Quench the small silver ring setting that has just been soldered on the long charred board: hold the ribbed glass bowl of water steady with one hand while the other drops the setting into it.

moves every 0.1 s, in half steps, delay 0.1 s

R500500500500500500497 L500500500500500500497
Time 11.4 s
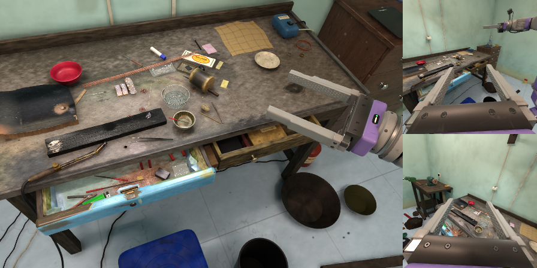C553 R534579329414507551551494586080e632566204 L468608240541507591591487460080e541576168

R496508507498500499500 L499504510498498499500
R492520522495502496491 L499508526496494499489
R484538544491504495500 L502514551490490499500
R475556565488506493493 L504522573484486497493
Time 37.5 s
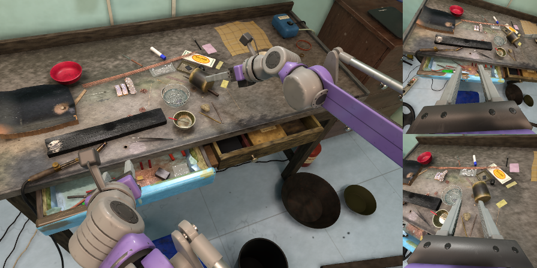C553 R519651413443567547577523560040e594586290 L465636321483567572586474544040e545587199

hold
hold
hold
hold
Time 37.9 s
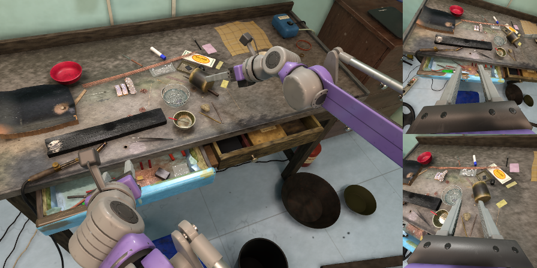C553 R519651413443567547577523560040e594586290 L465636321483567572586474544040e545587199

hold
hold
hold
hold
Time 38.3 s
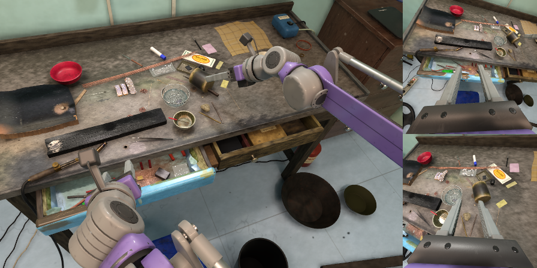C553 R519651413443567547577523560040e594586290 L465636321483567572586474544040e545587199

hold
hold
hold
hold
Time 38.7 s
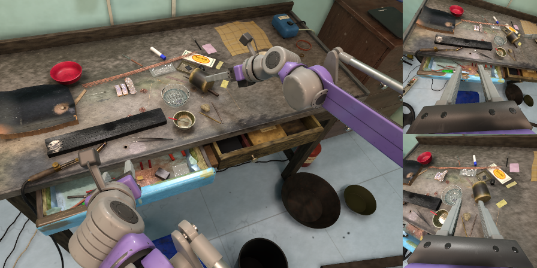C553 R519651413443567547577523560040e594586290 L465636321483567572586474544040e545587199

done
